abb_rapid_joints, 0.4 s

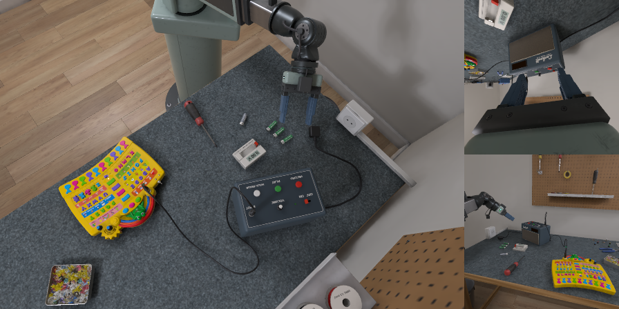R joints -46 105 6 70 -35 -69 45, 607 402 228, 77 2 -64, -4 100 -1, 62. Camera 992 231 900, -36 1 -93, -9 99 5
MoveAbsJ [-45.6,104.9,6.2,69.9,-35.1,-68.5,45.4], vmax, fine, tool0;
g_MoveTo 62.3;

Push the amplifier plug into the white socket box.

MoveAbsJ [-55.3,102.6,2.5,56.2,-39.8,-71.5,54.1], vmax, fine, tool0;
